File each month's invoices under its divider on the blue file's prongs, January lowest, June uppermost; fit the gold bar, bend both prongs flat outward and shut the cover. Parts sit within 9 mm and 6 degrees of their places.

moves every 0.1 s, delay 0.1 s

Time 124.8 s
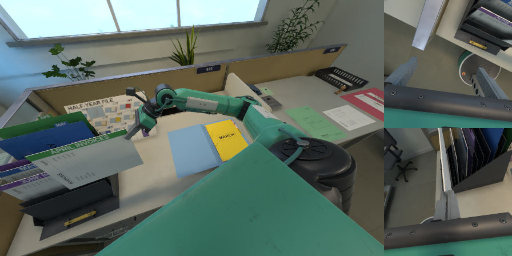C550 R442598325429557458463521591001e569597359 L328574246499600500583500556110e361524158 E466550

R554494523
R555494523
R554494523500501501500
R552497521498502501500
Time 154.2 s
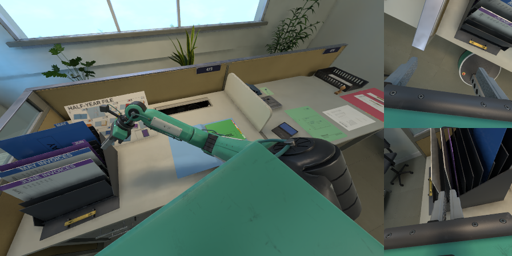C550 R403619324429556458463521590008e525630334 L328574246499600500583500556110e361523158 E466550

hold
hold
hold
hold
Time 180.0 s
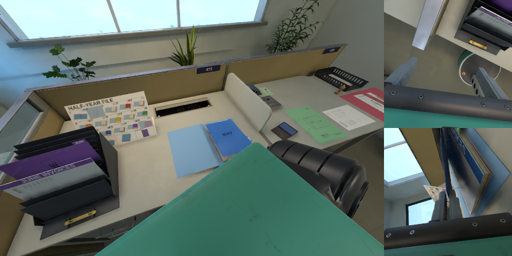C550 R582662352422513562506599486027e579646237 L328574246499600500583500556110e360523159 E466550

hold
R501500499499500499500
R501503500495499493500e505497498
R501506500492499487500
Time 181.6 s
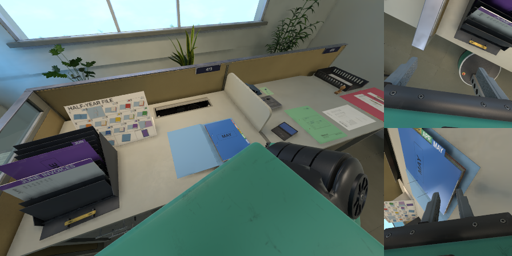C550 R589663345440564547550577460030e597633230 L328574246499600500583500556110e360523159 E466550

R508479494
R503492498
hold
hold
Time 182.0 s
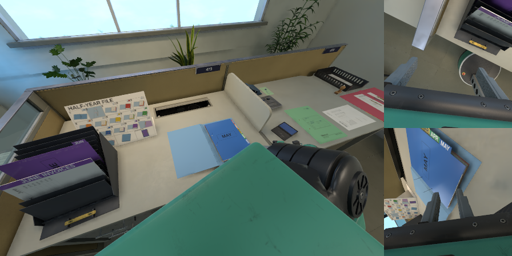C550 R591657344440564547550577460030e599631228 L328574246499600500583500556110e360523159 E466550

R501500500
hold
R489496502502497500500
R467490505505492500500e493507505
R450485507508488501500e490511508
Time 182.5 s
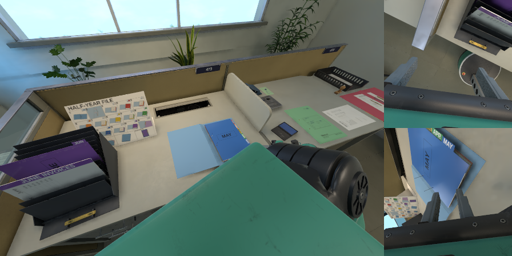C550 R585656345437563546552578465030e598633229 L328573246499600500583500556110e360523159 E466550

R444484508509486501500e491511511
R444483508509486501500e493511514
R445483508509486500500
R446483507509486500500
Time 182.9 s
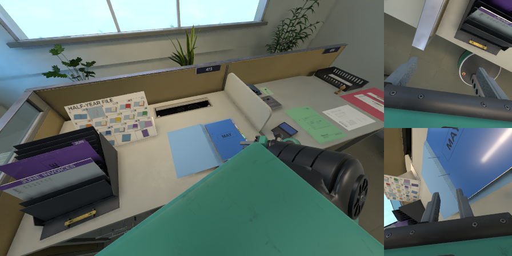C550 R561649348429557541557581487030e595637235 L328574246499600500583500556110e360523159 E466550

R446483507509486501500
R446484507509487501500
R445484508509487501500
R445483507509486501500e491514533
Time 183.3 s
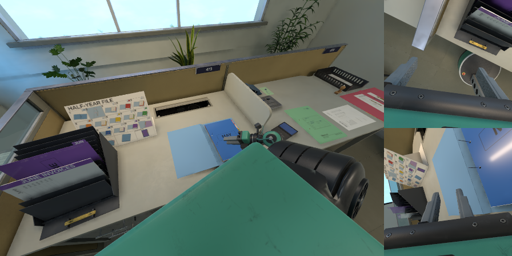C550 R538642351421552533557581508030e593642245 L328574246499600500583500556110e360523159 E466550

R446483507509486501500e490514537
R446483507509486501500e489513539
R447484506509486500500e488511540
R447484503509486500500
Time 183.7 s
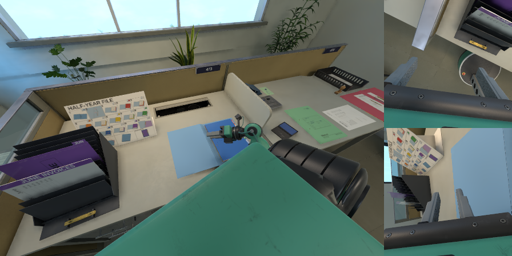C550 R515635354415548523553579530030e589648261 L328574246499600500583500556110e360523158 E466550

R448485501509486501500
R449486499509486501500
R450486497509486501500
R451487494509485501479e478505537
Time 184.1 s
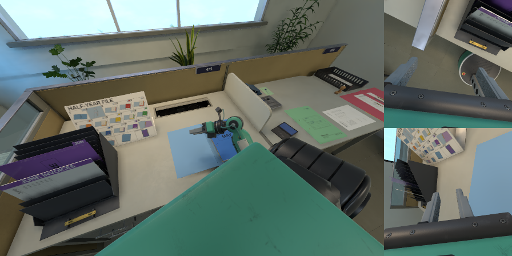C550 R493629354412546511545574551030e582651277 L328574246499600500583500556110e360523158 E466550

R452488492510485500500e475504535
R453489489510485500500e474503533
R454489487510484501500e474501531
R455490484510484501500e473500529
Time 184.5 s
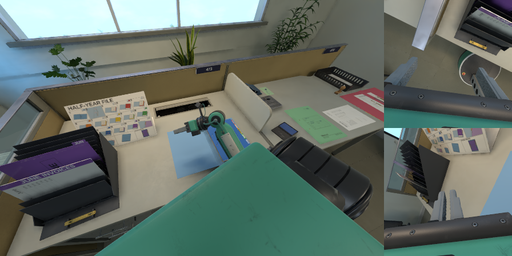C550 R473625349411545498531565569008e572652291 L328574246499600500583500556110e361523158 E466550

R456491482510484501500e472499527
R457491480510484501500e471498526
R458492478510484501500e470497524
R458492476510484501500e469496523
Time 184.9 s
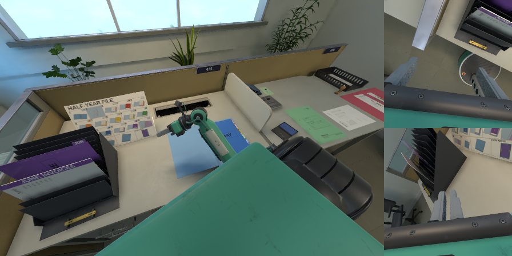C550 R454621341413546484513554583008e560651301 L328574246499600500583500556110e361523158 E466550

R458493475511483501500e467495522
R459493475511483500500e465493521
R460493475511484500500e464491520
R460493475511484501500e463490519
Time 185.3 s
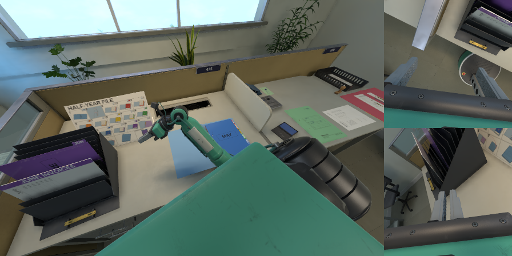C550 R436619331418550471492540591008e546648310 L328574246499600500583500556110e361523158 E466550

R460493475510483501500e461489518
R460494475510484500500e459487517
R460495476510485500500e460485514
R462505477508487501500e466489506
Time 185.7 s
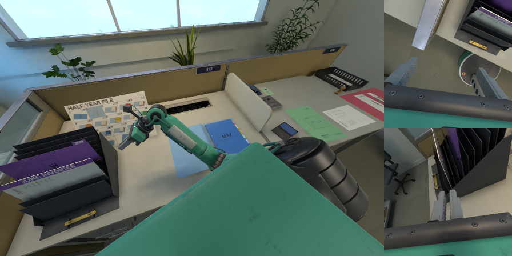C550 R419617321426555460470526592008e530643317 L328574246499600500583500556110e361523158 E466550

R465520480505492501500e475496495
R475524485
R489513492
R499503498500500500500
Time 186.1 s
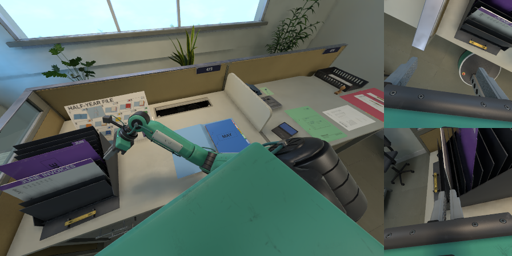C550 R407624315429556458463521590008e523642315 L328574246499600500583500556110e361523158 E466550

hold
hold
R492502496500501501500
R482505491
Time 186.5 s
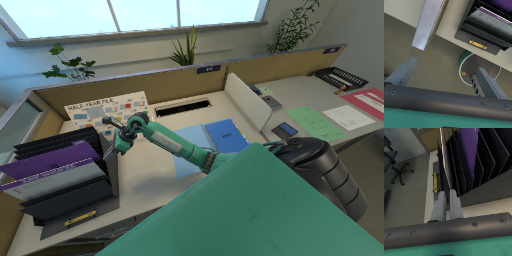C550 R406625314429556458463521590008e522642315 L328574246499600500583500556110e361523158 E466550

R478506489
R481506490
R482506491
R484505492e485498492
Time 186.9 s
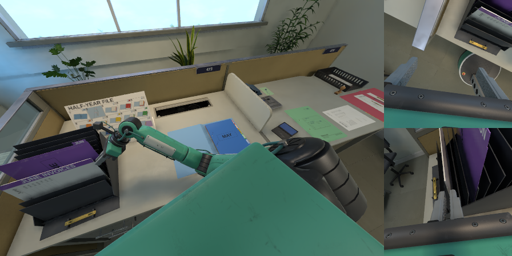C550 R397628310429556458463521591008e517641312 L328574246499600500583500556110e361523158 E466550

R490502494
hold
hold
R502499500501500500492
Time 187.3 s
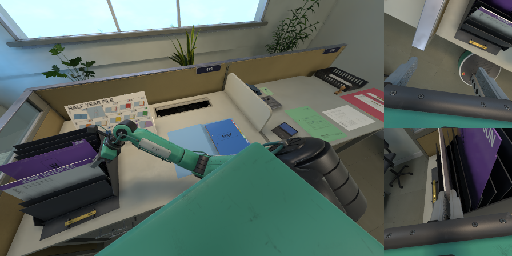C550 R394629309428556458463521591008e514641311 L328574246499600500583500556110e361523158 E466550

hold
hold
hold
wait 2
R499476504
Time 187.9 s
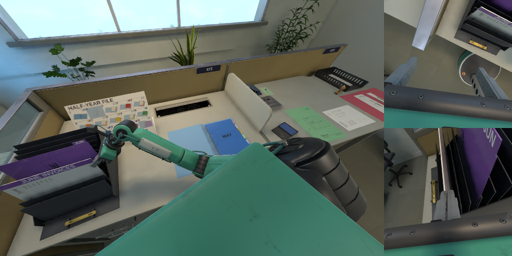C550 R394629309428556459463520591001e514641311 L328574246499600500583500556110e361523158 E466550

R498453509
R496440511e474476520
R499443511e475477517
R507450513499500501500
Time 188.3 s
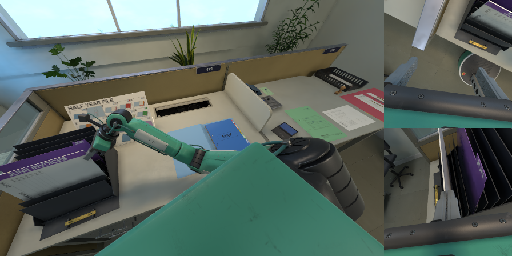C550 R393611312429557459463520591001e505633318 L328574246499600500583500556110e361523158 E466550

R519461515
R535476519
R548486522e527505513
R554493523e533509511
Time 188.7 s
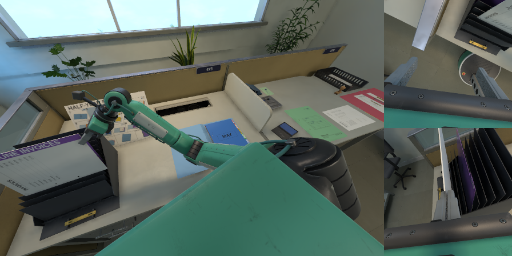C550 R403597319429556458463521591001e510630326 L329574246499600500583500556110e361523158 E466550

R555494522e535508510
R554494522e536507511
R554494523e536505510
R555494523e536504509
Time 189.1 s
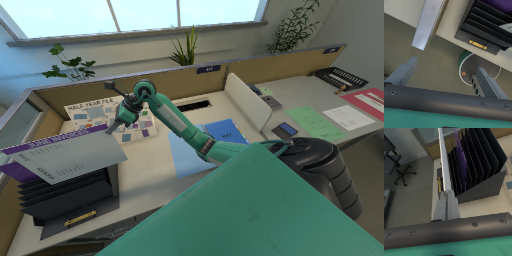C550 R425594328429556458463521591001e525633330 L328574246499600500583500556110e361523158 E466550

R555494523e539501511
R555494523e551495518
R555494523e553493517
R555494523e556489515
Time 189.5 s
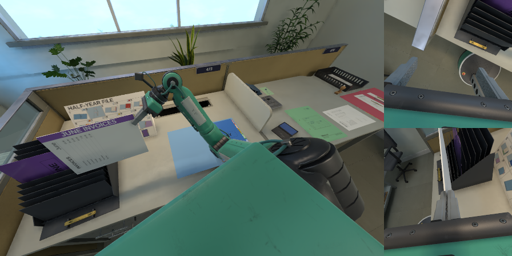C550 R447592338429556458463521591001e545632336 L328574246499600500583500556110e361523158 E466550

R554495522e557488511
R553497520498502501500
R551500516496504502500
R547506508493508504500
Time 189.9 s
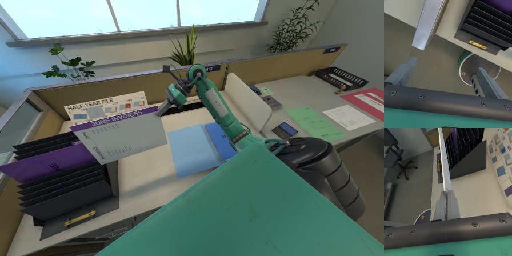C550 R469590347428555459465522591001e566629337 L328574246499600500583500556110e361524158 E466550

R543511502490511505500
R541516498487513506500e537523452
R541517497486514506500e532523446
R540517497486514506500e528521443
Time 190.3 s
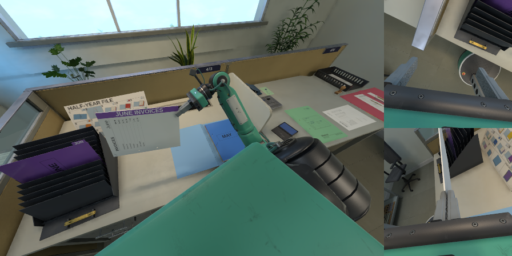C550 R486595348418543464477534591001e583637318 L328573246499600500583500556110e360524158 E466550

R540517497487514506500e524517443
R541518498487514506500e520515441
R541518498487514506500e515513441
R541517498486514506500e510510441
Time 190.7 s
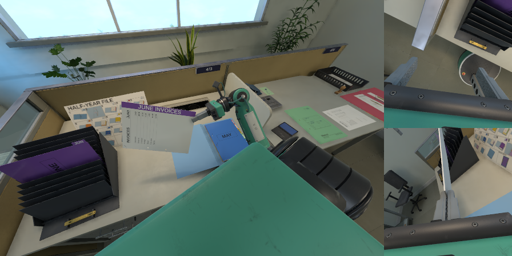C550 R505603347407529476494551586001e592644294 L328573246499600500583500556110e360523158 E466550

R542518498486514506500e507507443
R542518498486514506500e504505445
R542518498487514506500e501503448
R541518498487514506500e499500451
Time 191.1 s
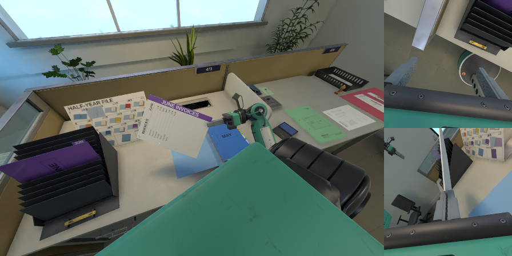C550 R520609346402519489504565576001e594646271 L328573246499600500583500556110e360523158 E466550

R542518498486514506500e497498454
R542519498486514506500
R543519499487514506500
R543519499487514506500
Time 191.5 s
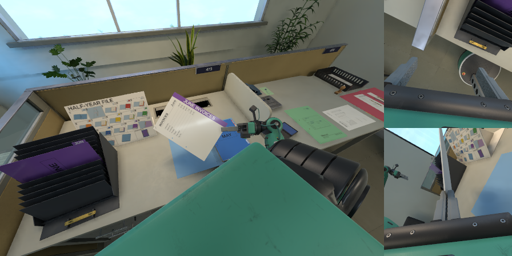C550 R537617346401510506512579561001e593644253 L328574246499600500583500556110e360523158 E466550

R543518499487514506500
R543519498487514506500
R543518498487514507500
R543518498487514507500
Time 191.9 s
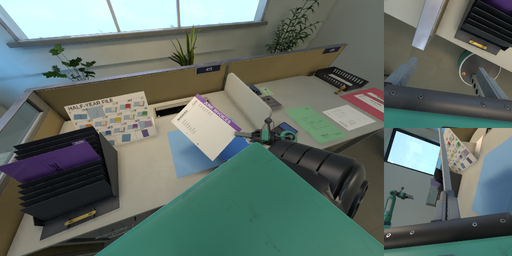C550 R554625346403505525516590542001e592642241 L328574246499600500583500556110e360523159 E466550

R543519499487514506500e495496480
R543519499487514506500
R543519499487514506500
R544518498487514506500
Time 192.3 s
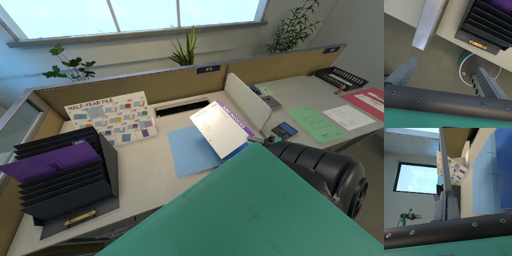C550 R572632346410503544514597520001e591639233 L328573246499600500583500556110e360523159 E466550

R543519498488514506500
R536522501489513505500
R526526506491510504500
R507533514494506503500e492509511
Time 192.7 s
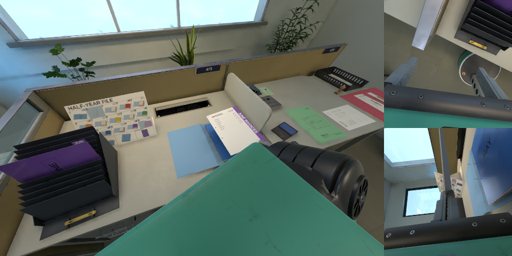C550 R589643347421507561508600499001e591637230 L328573246499600500583500556110e360523159 E466550

R492536520
R489525516500501501500
hold
hold
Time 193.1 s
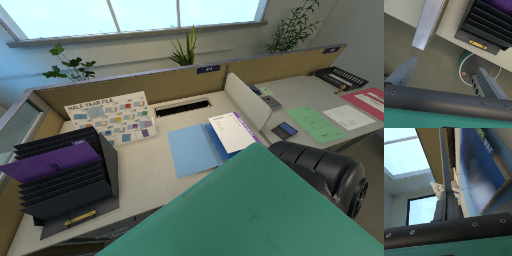C550 R586653352422507562506600497001e588641234 L328574246499600500583500556110e360523158 E466550

hold
hold
R494504499501499501500
R488509499501498501500
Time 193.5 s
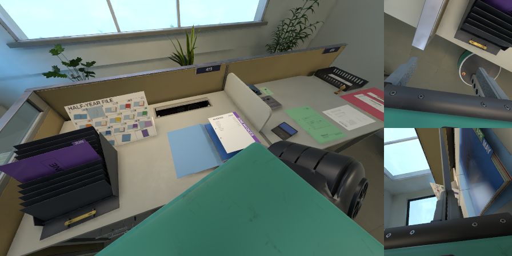C550 R586653352422507562507600497001e587641235 L328574246499600500583500556110e360523159 E466550

R490511499
R497510499
R501511499
R501511499
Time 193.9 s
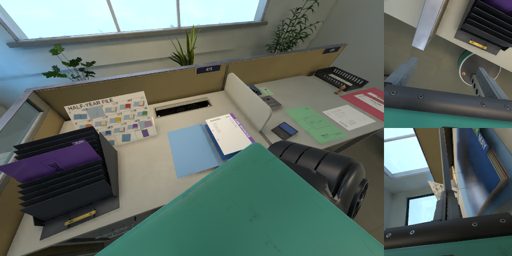C550 R583658352421507561506600497001e586642235 L328574246499600500583500556110e360523159 E466550

R501511499
R501510499
R500505498495501501500
R498500497490501501500
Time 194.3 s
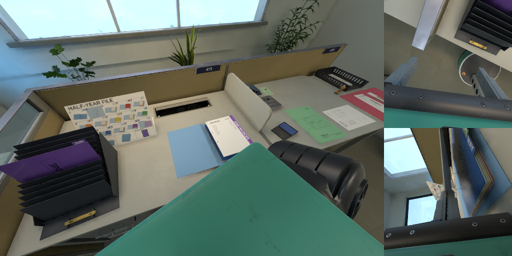C550 R583662352421508561506600494001e585642235 L328574246499600500583500556110e360523159 E466550

R499498497492501501500
R500499498497500500529
R501500500500500500500
R501500500
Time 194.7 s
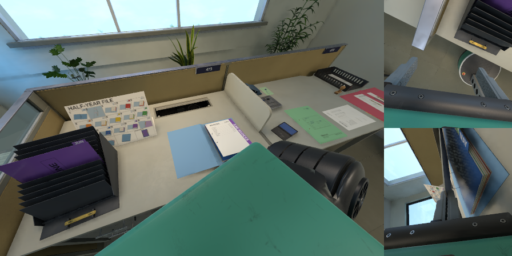C550 R582662351422513561506599487018e587641233 L328574246499600500583500556110e360523159 E466550

hold
R501500500500500499500
R501503500496500494500
R500506500492499487500e514491495
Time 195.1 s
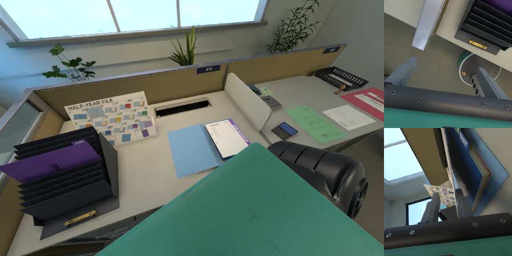C550 R582662351422514561507599487030e588640233 L328574246499600500583500556110e360523159 E466550

R500507499490499484500e519488494
R501506500489499483500e521486495
R502507499489499483500
R502506499490499483500
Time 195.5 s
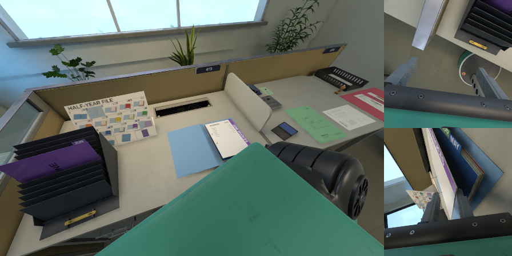C550 R582665352428540556530591472030e597635231 L328574246499600500583500556110e360523159 E466550

R502507499490499484500
R503506498490499485500
R508503494493499490500
R514499490
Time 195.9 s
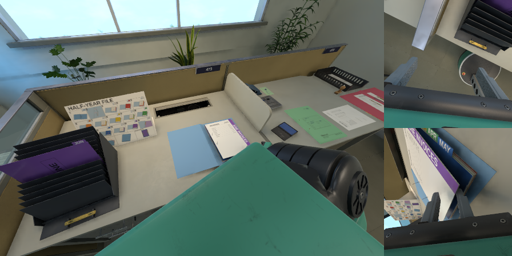C550 R582668351439563548549578461030e605629231 L328574246499600500583500556110e360523159 E466550

R517493487
R516485487
R515475488
R513470490
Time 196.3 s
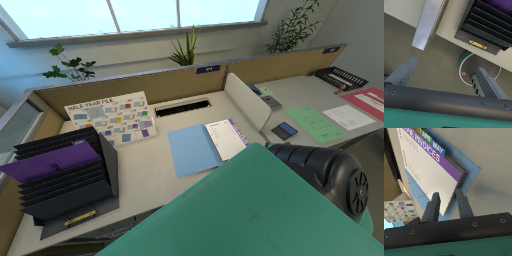C550 R589664346440564547551577460030e608624227 L328574246499600500583500556110e360523159 E466550

R508478494
hold
hold
hold
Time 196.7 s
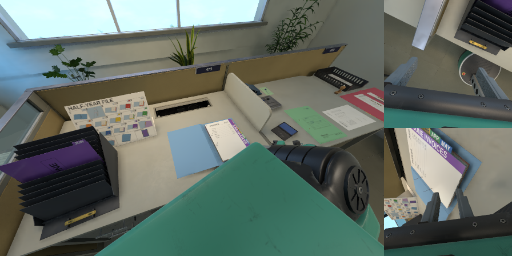C550 R591657344440564547551577460030e610622226 L328574246499600500583500556110e360523159 E466550

R501500500
R497499500501499500479
R478494499505494500500e493507500
R457488498508488500500e490510500
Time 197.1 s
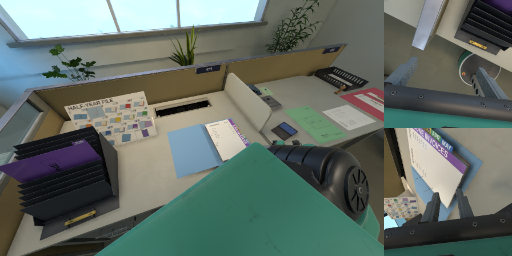C550 R585655344437562546553578467008e608622226 L328573246499600500583500556110e360523159 E466550

R446484498510485500500
R444484498510484501500
R444484498510484501500
R445484497510484501500
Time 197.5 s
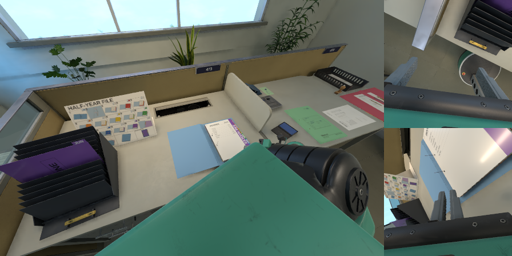C550 R564649343428557540557581488008e606626228 L328573246499600500583500556110e360523159 E466550

R445484497511484501500
R445484497511484501500
R445484497510484501500
R446485497510483501500e495515526
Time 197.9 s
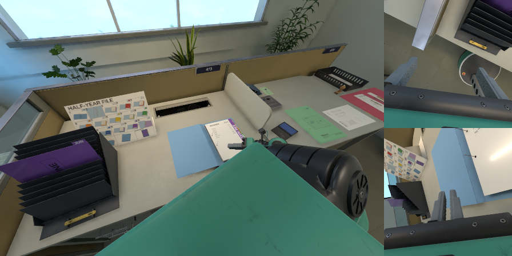C550 R541643342420551531557581514008e604631234 L328573246499600500583500556110e360523159 E466550

R446485496510483500500
R446484496510484500500
R446484496510484501500
R446484497511484501500
